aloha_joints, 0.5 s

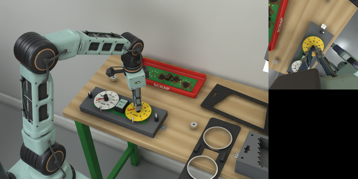R joints 1 9 -11 114 2 57 26, 424 -72 60, -1 0 -100, -62 -79 0, 15. Torso joints 256. Base. Camera -358 -755 1163, 53 47 -70, 59 -80 -9
[0.012, 0.159, -0.185, 1.988, 0.036, 1.003, 0.452, 0.11, 0.256, 0.000, 0.000, 0.000]

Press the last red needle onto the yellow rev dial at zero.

[0.014, 0.182, -0.184, 2.005, 0.041, 0.965, 0.447, 0.05, 0.255, 0.000, 0.000, 0.000]
